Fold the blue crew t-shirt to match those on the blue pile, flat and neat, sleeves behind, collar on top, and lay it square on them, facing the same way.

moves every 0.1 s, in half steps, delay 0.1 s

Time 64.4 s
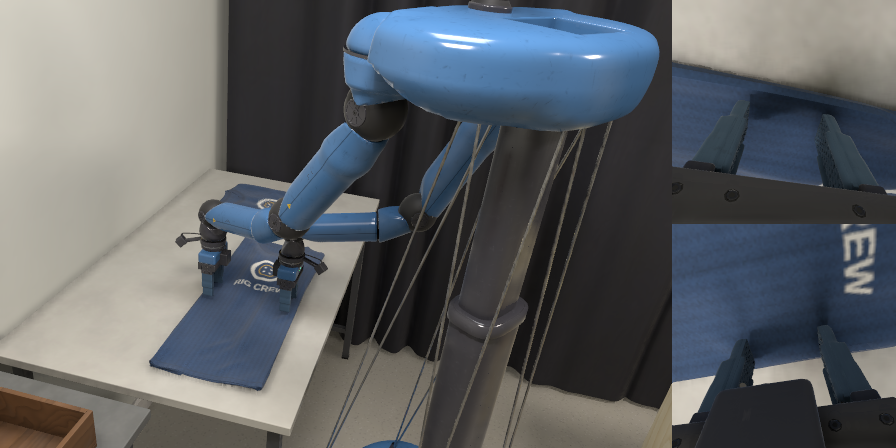C527 R485732576500600500521500598060e562651573 L431732588500600500520500598060e484644535

R500522500 L499522501
R499516501 L500516500
R500510500 L500510500
hold
hold
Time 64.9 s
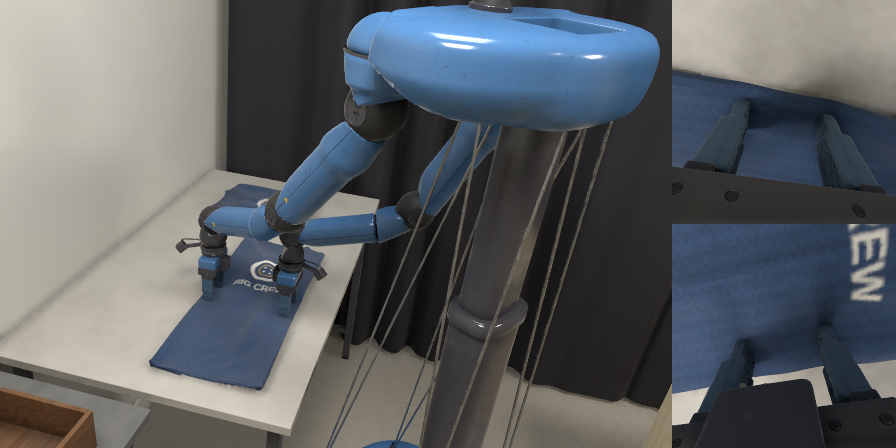C527 R485736576500600500521500598060e560650573 L431736588500600500520500598060e481641537

hold
R500504500499500499497 L500504500500500500497
hold
hold
R500506500500500500508 L500504500500500500496
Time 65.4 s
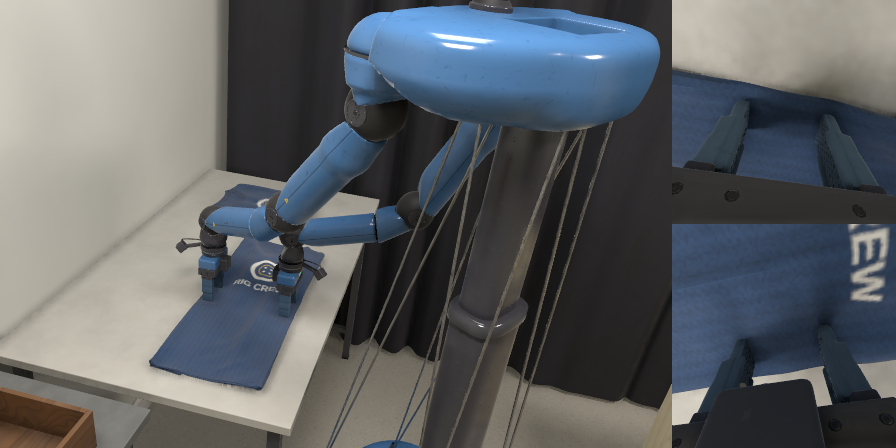C527 R485736576500600500521500598058e560650573 L431736588500600500521500598057e482642537

R500506500500500500497 L500504500500500500497
hold
L501504499499500499497
R503504500500500500496
R503504500500500500508 L501506499500500500497
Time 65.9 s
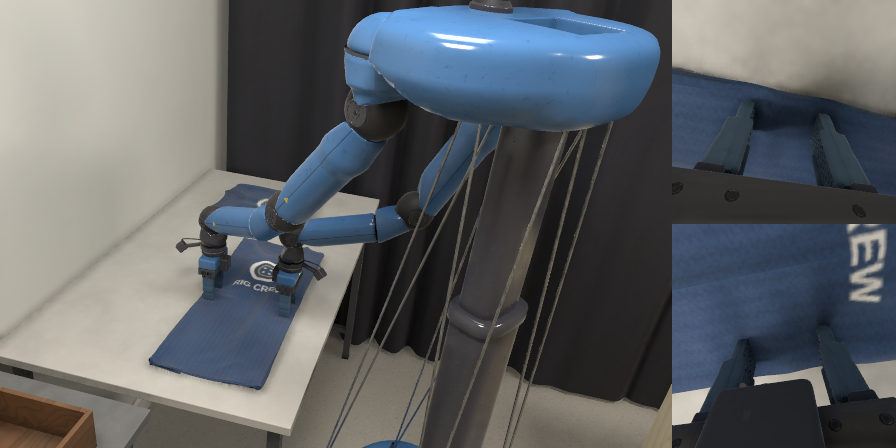C527 R485736576500600500521500598054e560650573 L431736588500600500521500598052e481641538

R503506500500500500497
L501504499500500500497
hold
L501504499500500500497
R501504501500500497497
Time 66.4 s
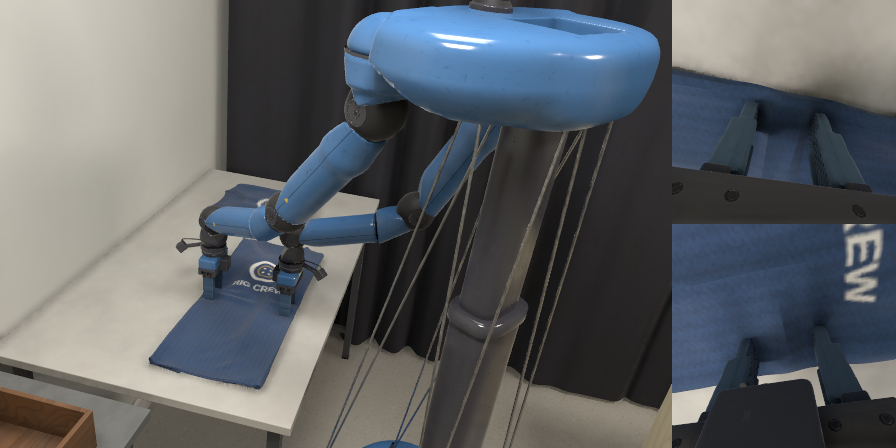C527 R485736576499600500521500598051e561651573 L431736588500600500521500598043e482642537

L501504499499500499497
R503506500500500500497
L501504499500500500497
R503504500500500500497
L501504499500500500497
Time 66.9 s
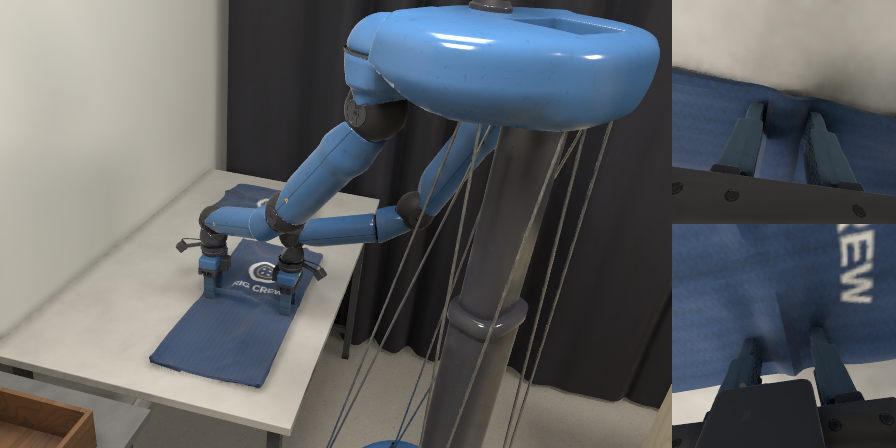C527 R485736576500600500521500598043e560650573 L431736588500600500521500598038e482642537

R501506499500500500497
L501504499500500500497
R503504500499500499497
L500504500499500499497
R501506501501500499497
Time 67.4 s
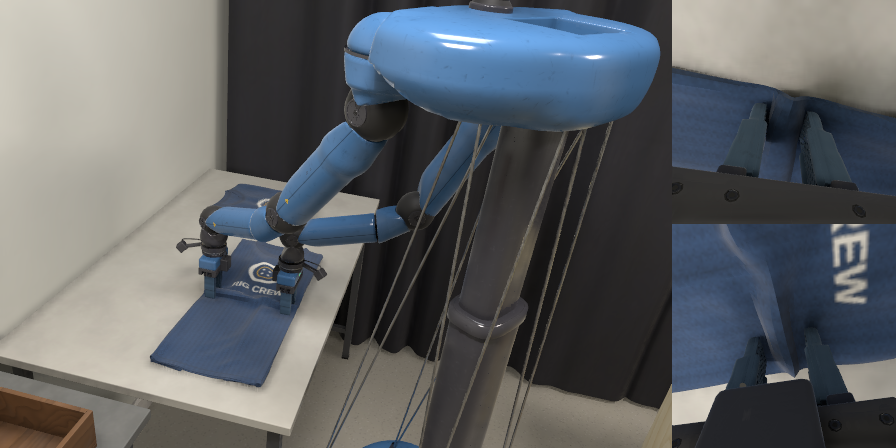C527 R485736576500600500521500598037e560650573 L431736588500600500521500598029e482642537

L501504499500500500497
R503504500500500500497
L501506499500500500497
R503506500500500500497
L501504499500500500497
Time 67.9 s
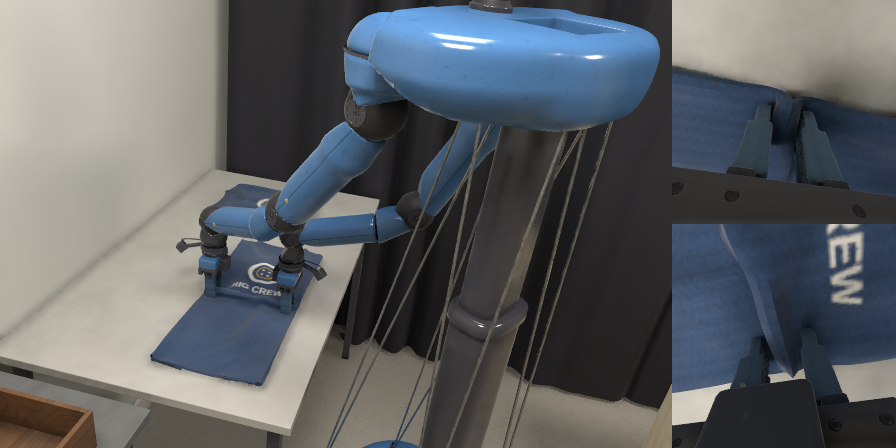C527 R485736576500600500521500598029e560650573 L431736588500600500521500598024e482642537

R503504500499500499497
L500506497499500499497
R501506501501500499497
L501506499500500500497
R501506499500500500497
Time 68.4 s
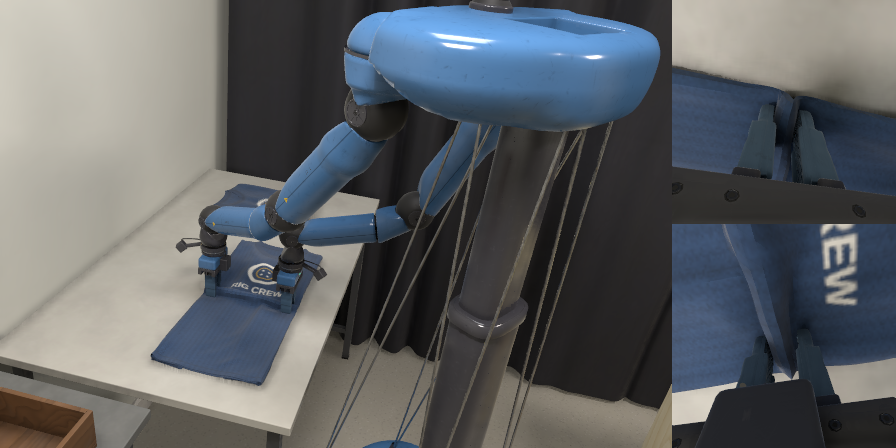C527 R485736577500600501521499598025e560650573 L431736588500600500521500598017e481641537

L501506499500500500497
R503506500499500499497
L501506499499500499497
R503506500500500500497
L501506499500500500497
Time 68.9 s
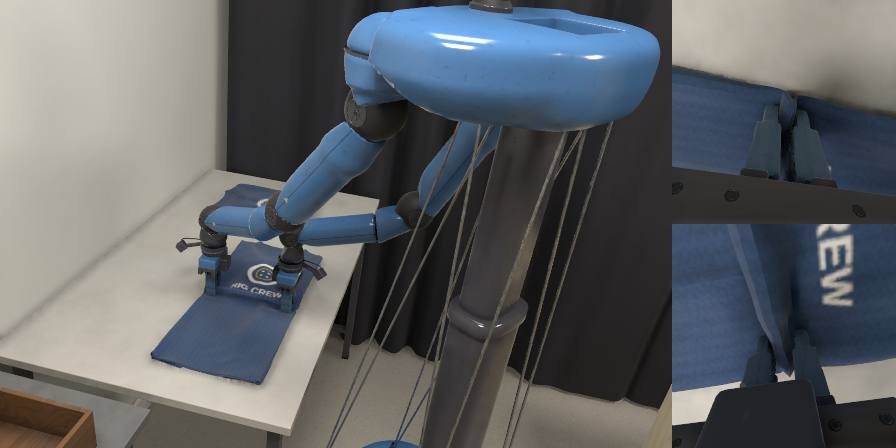C527 R485736576499600500521500598018e560650573 L431736588500600500521500598012e481641538

R503506500499500499497
L503506497500500500497
R503506500501500499497
hold
R503506500499500499497 L500506497499500499500
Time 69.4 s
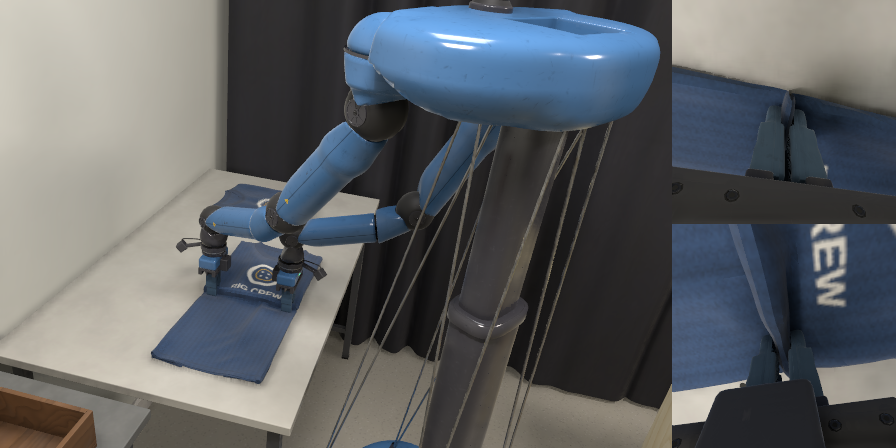C527 R485736576500600501521499598013e560650573 L431736588499600500521500598008e482642537

hold
R503506500500500500497
hold
hold
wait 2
R501504501500500497497 L501504499500500500497
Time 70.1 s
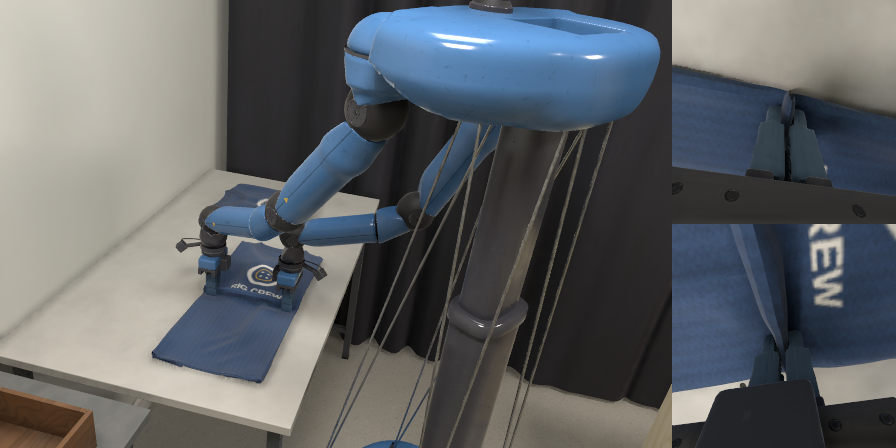C527 R485736576499600500521500598010e560651573 L431736588500600500521500598008e481641537

R503500503 L503500500
R503496503501500499497 L501496501501500499504
R503490505503500500500 L502488504504500498500
R503482508506500500500 L502480507504500498500
R505476510507500498500 L502476510506500500500
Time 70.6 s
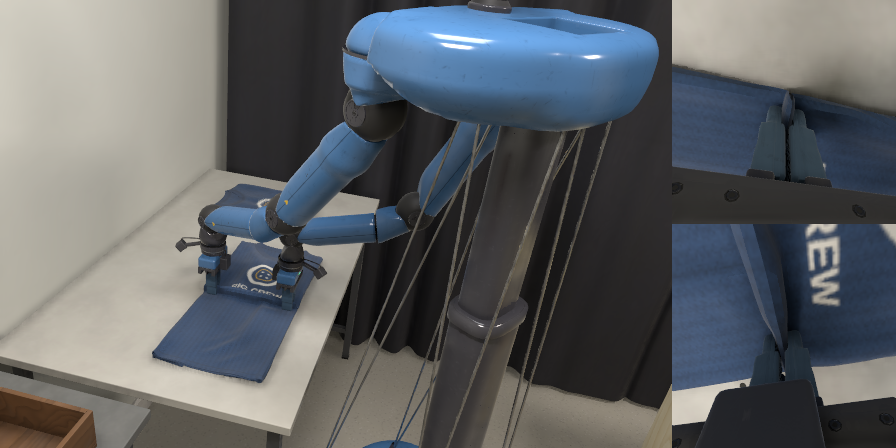C527 R485734577501600502521498598008e562651573 L431734589501600502521498598007e483643536

R504470511507500498500 L504472511507500498500
R504466514507500498500 L504468514507500498500
R505462518510500498500 L503462518508500499500
R506460521510500498500 L504460520510500498500
R506456524511500496500 L506456524511500496500
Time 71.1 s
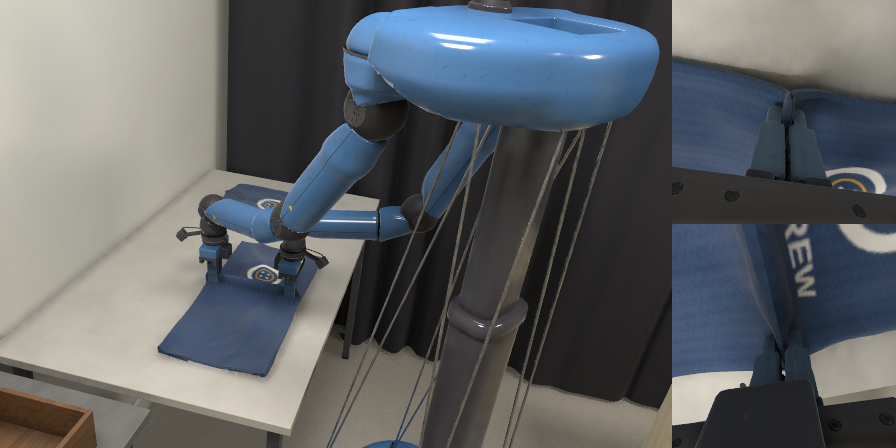C527 R487725581502600509521491597008e564652573 L432725593501600509521491597007e486646533

R507454528513500498500 L506452529511500496500
R506454532513500498500 L508454534513500498500
R508456536514500496500 L508454534513500498500
R508456536514500496500 L508456536514500496500
R508456536513500498500 L508456539514500496500
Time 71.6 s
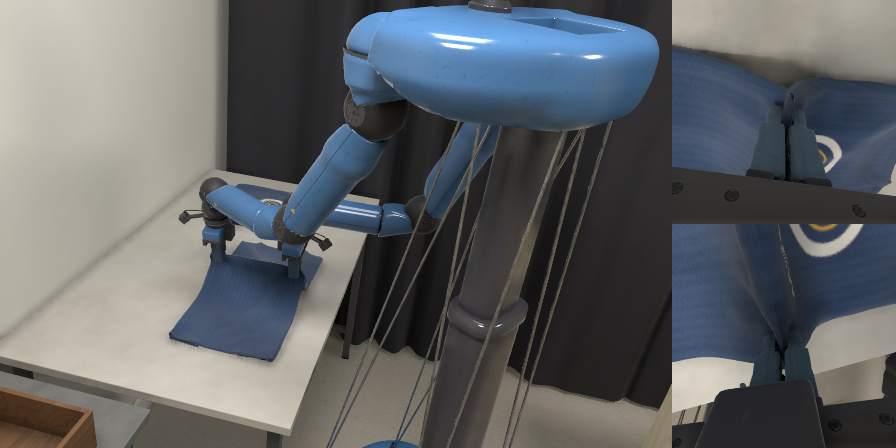C527 R488712590504598520520479596008e566653573 L434712601504598520520480596007e487646533

R507456538513500498500 L507456538513500498500
R508458539514500496500 L508456536513500498500
R509456538514500496500 L508456536514500496500
R508454536514500496500 L508456536514500496500
R508456536514500496500 L509454538514500496500
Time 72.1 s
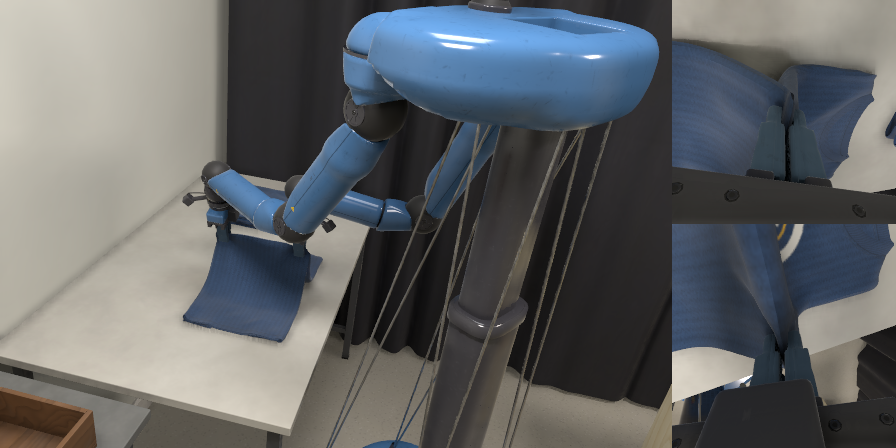C527 R491700600506595532520468593008e566653574 L436701612507594532520467592007e487645534

R508456536514500496500 L507454538514500496500
R508456536514500496500 L508456536514500496500
R506454535515500498500 L508454536515500498500
R508454534517500496500 L506454535515500498500
R508454534517500496500 L508454534517500496500
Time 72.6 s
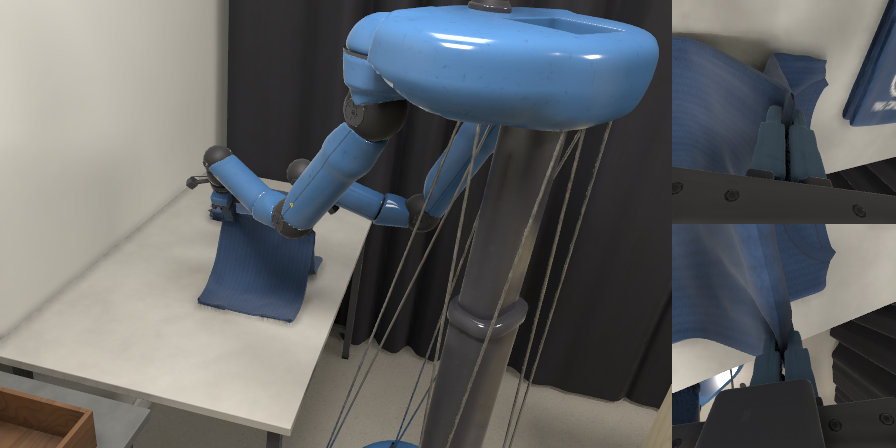C527 R492689609509590543519457588008e565652575 L438689621509590543519456588007e486644536

R508452534517500496500 L508452534517500496500
R506452532517500496500 L506450532515500498500
R506450532517500496500 L505450531517500496500
R506450532517500496500 L506452529517500496500
R505450531517500496500 L503450527517498496500
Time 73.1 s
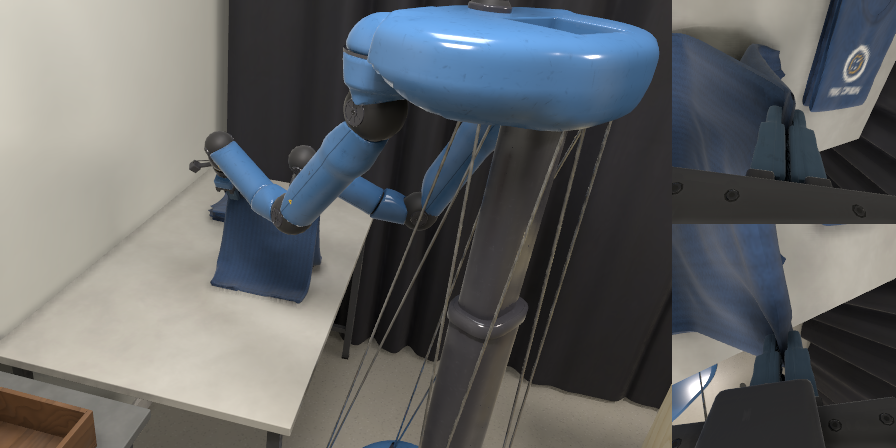C527 R494675619512581557516442580008e563651576 L440675631512581557517442580007e485642538

R503448530517498496500 L502446525517498496500
R502446525515496498500 L501446520515498498500
R501448523513496498500 L500446516513496498500
R501450520513496498500 L499450510513494498500
R500452518511494499500 L498452506510494498500
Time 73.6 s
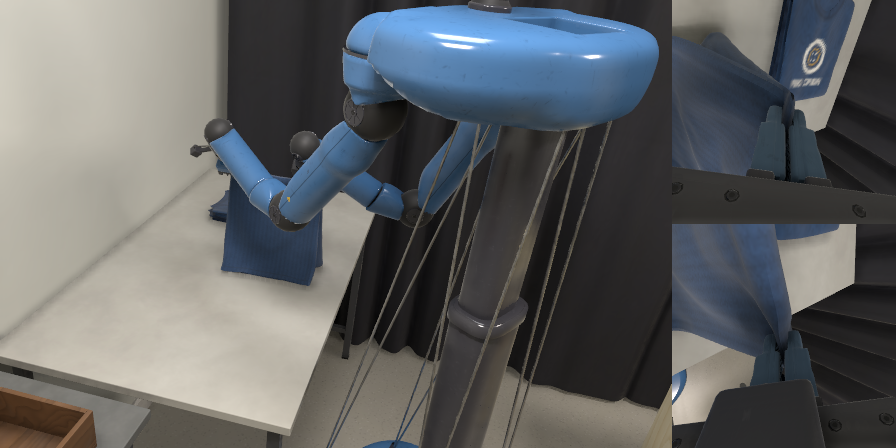C527 R495661627512573567513432572008e560650577 L440661637512573568513431572007e484641539

R498458517508492499497 L499458501507492498500
R498462517507492498500 L497462500507492498500
R498466514507492498500 L496468499506492500500
R498472511506492500500 L497472497506492500500
R499478507504494498500 L497478497503494500500
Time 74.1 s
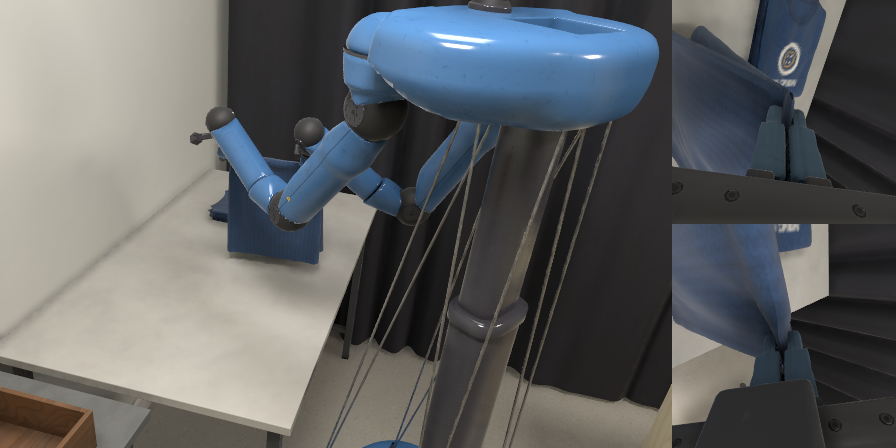C527 R495651631508568572508427568008e559650578 L439651637508568572508427568007e484641539

R500482506503496500500 L499482499503496500500
R499486504503496500500 L499486499
R500492503 L500492497501498499500
hold
hold
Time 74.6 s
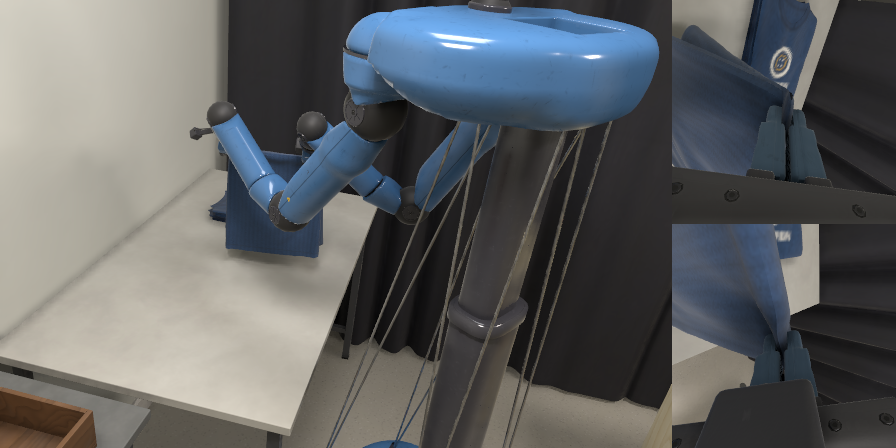C527 R494647633506567574505426567008e558649578 L439647637506567574504426567007e484642539

hold
hold
hold
hold
hold
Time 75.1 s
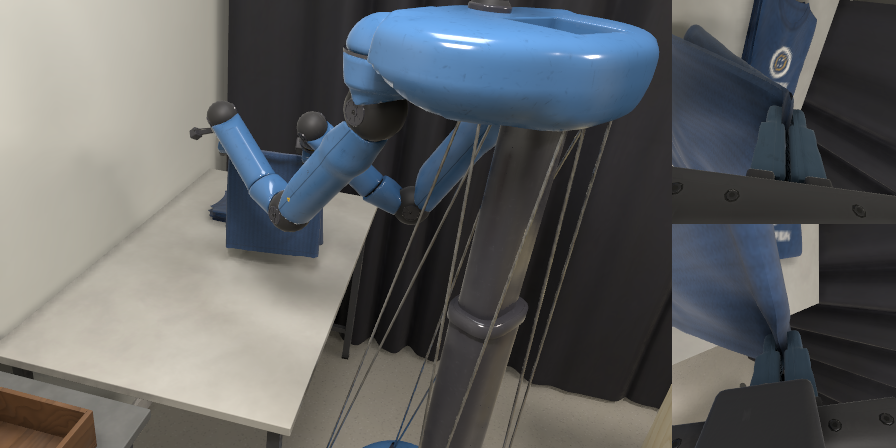C527 R494647633506567574505426567008e558649578 L439647637506567574504426567007e484642539

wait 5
R500498500
L501498499501498501500
R501498501500498500500
R500496503500496500500 L501496499500496500500
R500494506501494501500 L500494497500496500500
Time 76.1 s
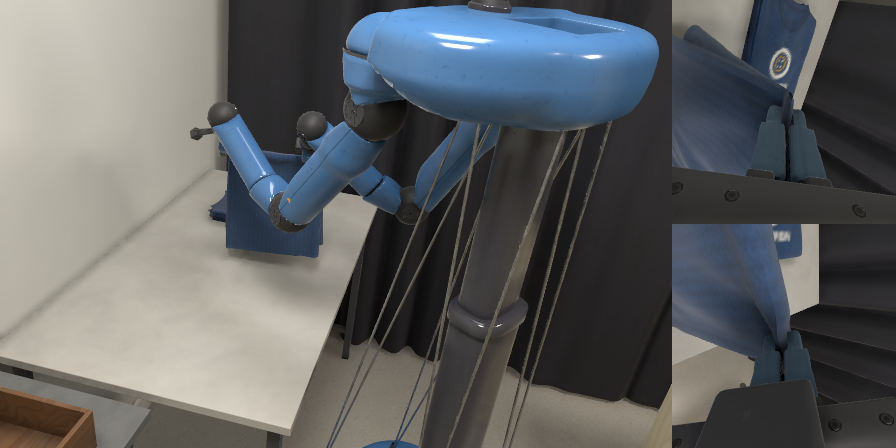C527 R494647633505567574504426567008e559649578 L439647636505567574504426567007e484642539

R501492508503494500500 L500492494503494500500
R499492510501492499500 L500492494503492500500
R498490511503490500500 L500490494501490499500
R498488514503488500500 L501488493501488499500
R498488517503486500500 L499488492501486501500
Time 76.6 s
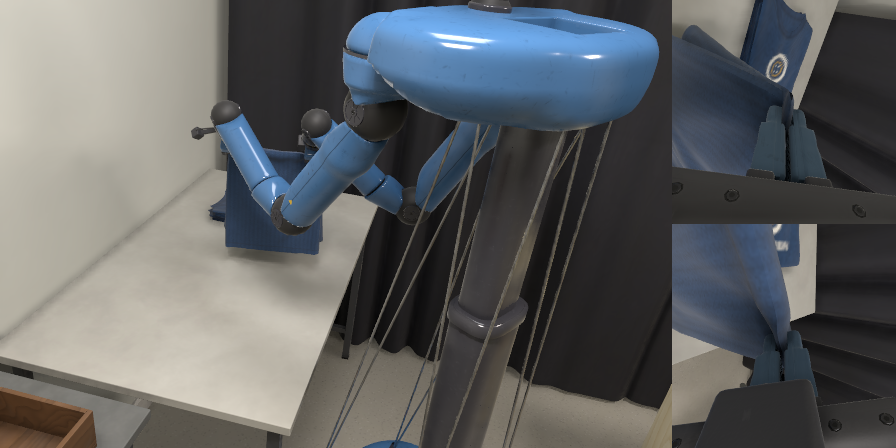C527 R494645635500566575500425566008e560650579 L439645635500566575500425566007e485643538

R500488518503486500500 L499486492501486501500
R498486520503484500500 L501486490503484500500
R496486523501482501500 L501488490503482500500
R495486527501480501500 L499488489503480500500
R493486526503478500500 L501486487501480501500
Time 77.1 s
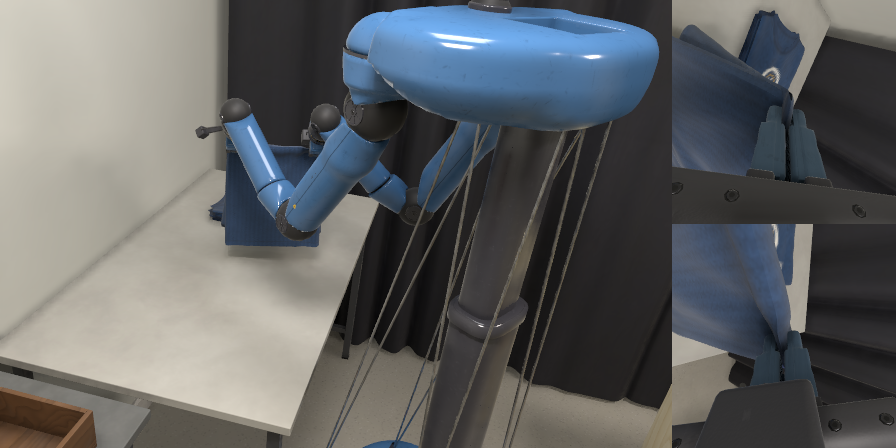C527 R493642642488565575490424564008e563651581 L439642633488565575489424564007e489646536

R492488527503478500500 L502488489500480500500
R492490527500480500500 L504490490500478500500
R490492526500480500500 L504492490500478500500
R490494526501478501500 L504494490500480500500
R489494528500478500500 L504494490501480499500
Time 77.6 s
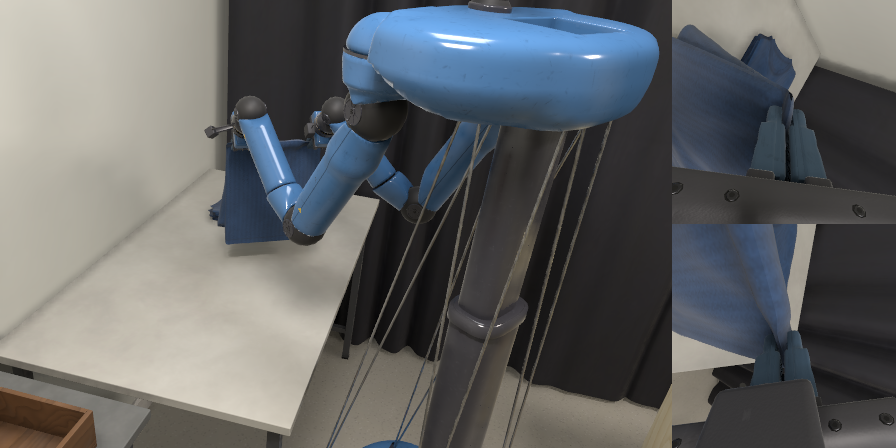C527 R490639649473564572477423560008e565651585 L439639630473565571477424560007e494648535

R487494526500478500500 L506494490500478500500
R487494526501478501500 L506494490500478500500
R487494526501480499500 L505494491500478500500
R486494525501480499500 L507496493500478500500
R484494524500478500500 L507496493500480500500
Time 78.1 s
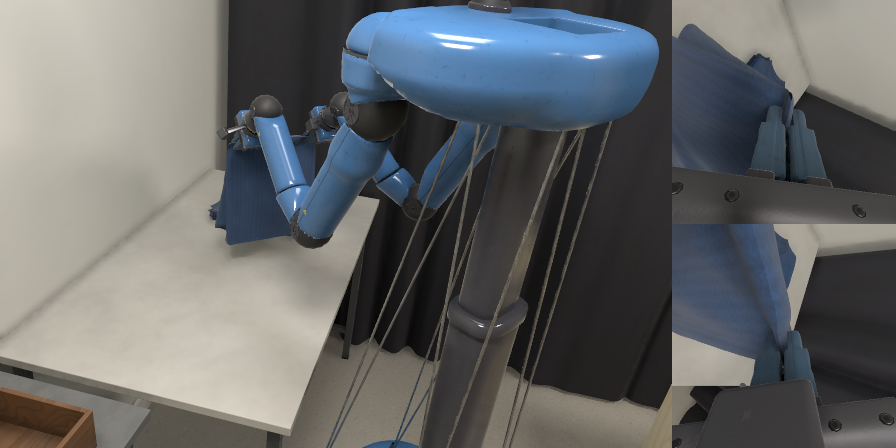C527 R487638657459564565465423554007e565651590 L440638627459565564465424554007e498649535

R484496524500480500500 L507496493500480500500
R486496522501482501500 L508498494500482500500
R486498519500482500500 L507498495500482500504
R487498518500484500500 L507496495500484500500
R488496513500486500500 L505496497501486501500
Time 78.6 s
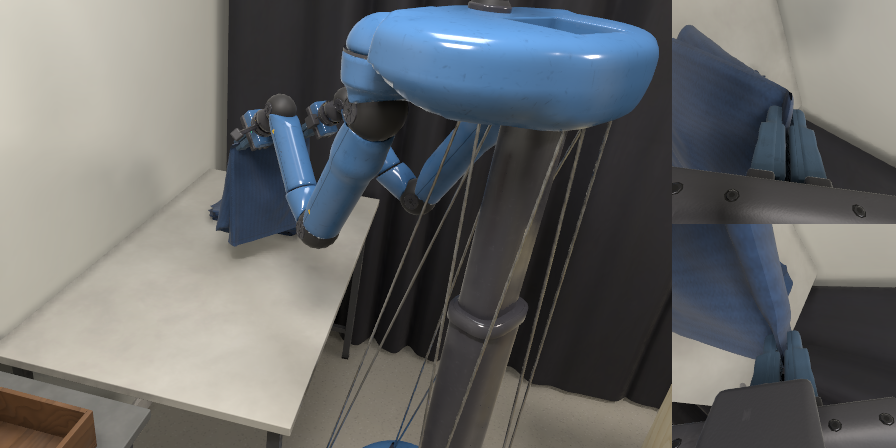C527 R483637663448564556456424547007e565649595 L442637625448565556456424547007e501649537

R489498512500488500500 L505498497501488501500
R491498510501490501500 L505500497500490500500
R492498509501490501500 L505500497500492500500
R495498506500492500500 L504498498500492500500
R496498504500494500500 L503498500501494499500
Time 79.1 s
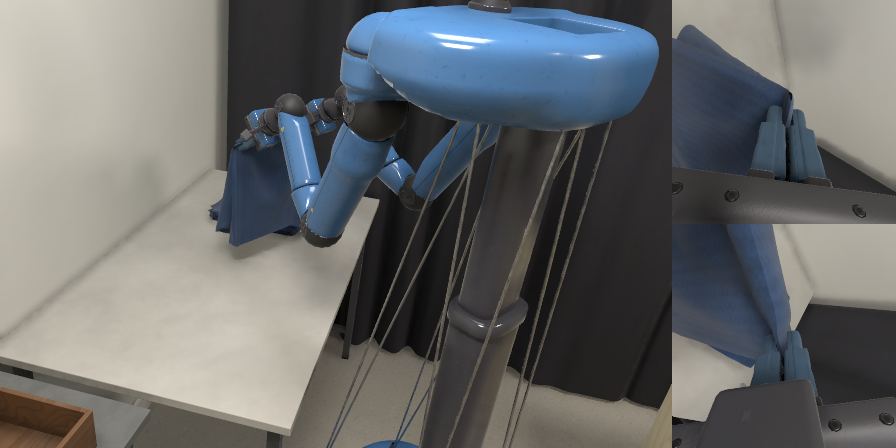C527 R480637667442564551452423542007e564648598 L443637625442564551452423543007e503649538

R497500503 L501500499501496499500
R499500501501498499500 L501500499
hold
hold
hold
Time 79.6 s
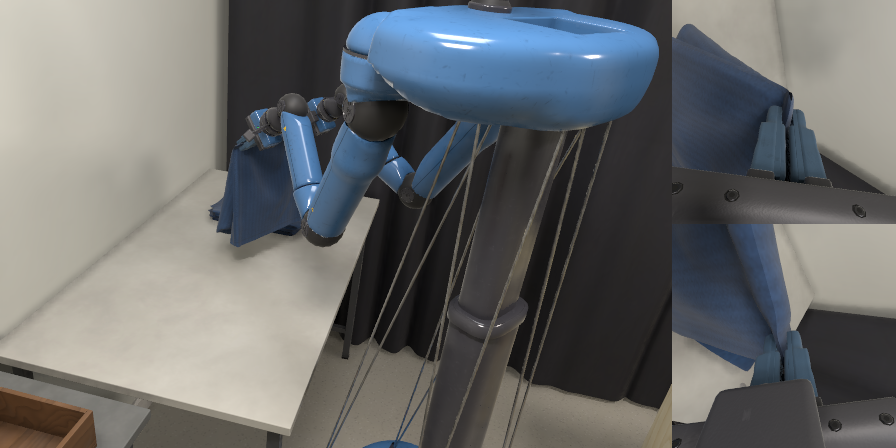C527 R479637667442564550451423541007e564647599 L444637625442564550451423541007e503649538

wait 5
B501497501
B503492504
B506485508
B509478512
B511471515
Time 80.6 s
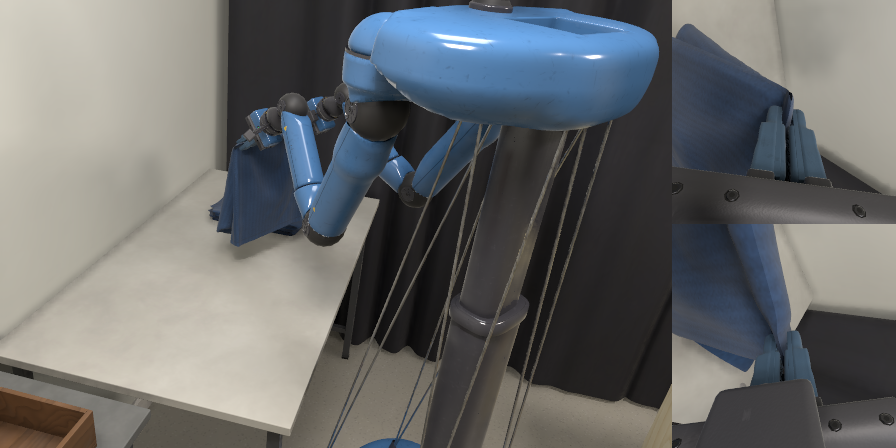C527 R479637669441564549450423540007e565647604 L444637626441564549450423540007e505649542

B513465518
B516460521
B518455525
B520450527
B522446529
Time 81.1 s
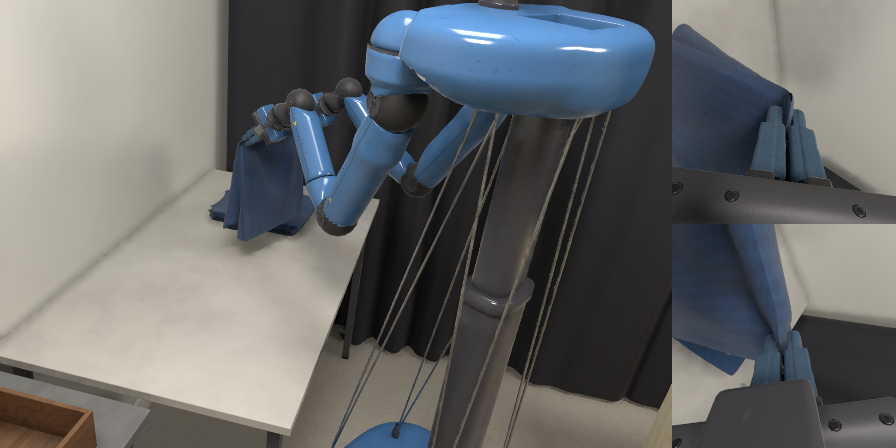C527 R477637683437564544447423536007e568647626 L446637637437564544447423536007e514649559

B524442531
B525439533
B526437535
B526436535
B527434536
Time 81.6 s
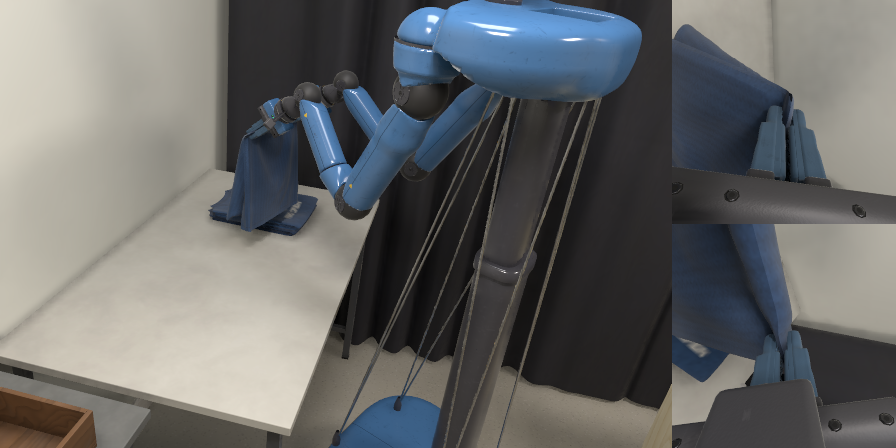C527 R473637700433564537443423530007e570647651 L447637651433564537443423530007e522649579

B527434536
B527435536
B526436534
B526437534
B524440532
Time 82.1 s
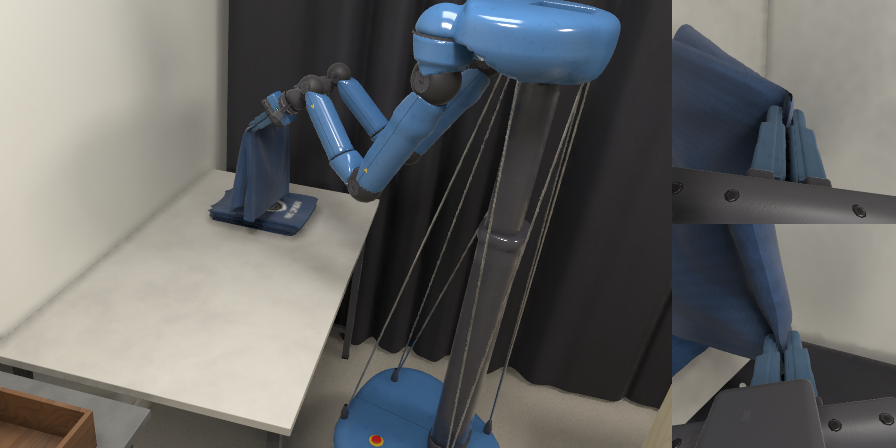C527 R464637723428564526440423521007e566647691 L445637671428564526440423521007e532649612

B523444530
B521448528
B519452527
B517457524
B515462520
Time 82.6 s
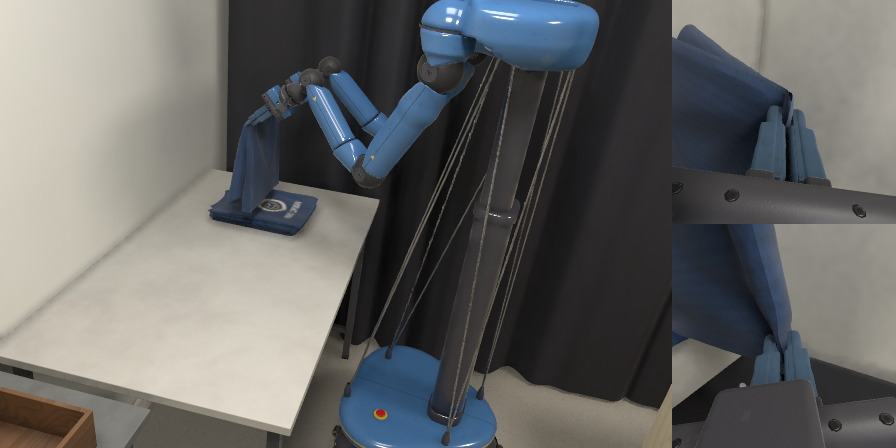C527 R455637738425564518437423515007e561647717 L442637684425564518437423515007e535649635

B513468517
B510474514
B507481510
B504488507
B502494503
